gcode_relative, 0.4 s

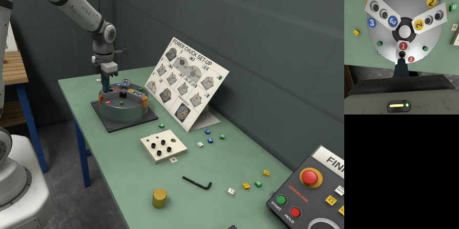R 474 215 999, 0 0 -100, 11 -99 0, 0. Base. Camera 146 -556 1474, 55 60 -58, 79 -61 12

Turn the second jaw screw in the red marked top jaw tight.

G91 G1 X-0.1 Y0.0 Z-7.2 A0.2 B-0.2 C-28.8 S0.4
